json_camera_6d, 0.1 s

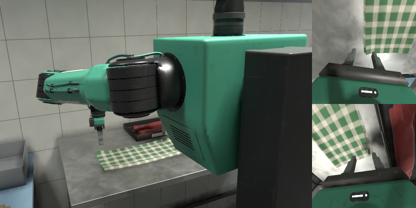R 49 140 1367, 5 98 21, -22 -20 95, 50. L -265 175 1267, 5 97 22, 22 21 -95, 50. Base. Camera 567, -3 -96 -27
{"right": {"position": [0.049, 0.140, 1.367], "rotation": [-0.974, 0.092, -0.209, -0.224, -0.198, 0.954], "gripper": 0.050}, "left": {"position": [-0.265, 0.175, 1.267], "rotation": [0.975, -0.093, 0.204, 0.219, 0.206, -0.954], "gripper": 0.050}, "base": [0.000, 0.000, 0.000]}

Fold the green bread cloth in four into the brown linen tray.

{"right": {"position": [0.045, 0.145, 1.341], "rotation": [-0.997, 0.054, -0.059, -0.069, -0.224, 0.972], "gripper": 0.050}, "left": {"position": [-0.247, 0.171, 1.271], "rotation": [0.998, -0.053, 0.045, 0.056, 0.232, -0.971], "gripper": 0.050}, "base": [0.000, 0.000, 0.000]}
